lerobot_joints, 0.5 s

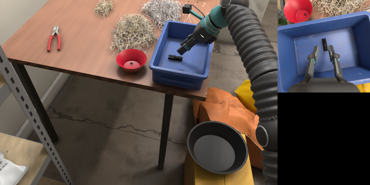R joints 66 43 35 29 83 123, 462 -643 76, 55 -7 -83, -14 -99 0, 30. Torso joints 136. Camera 411 101 649, 19 -64 -75, -96 -28 -1
{"j1.pos": 66.4, "j2.pos": 43.3, "j3.pos": 34.8, "j4.pos": 28.8, "j5.pos": 83.5, "j6.pos": 122.9, "grip.pos": 31, "t1.pos": 135.5}

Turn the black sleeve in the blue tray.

{"j1.pos": 66.6, "j2.pos": 43.8, "j3.pos": 35.5, "j4.pos": 29.0, "j5.pos": 82.1, "j6.pos": 122.0, "grip.pos": 31, "t1.pos": 135.5}
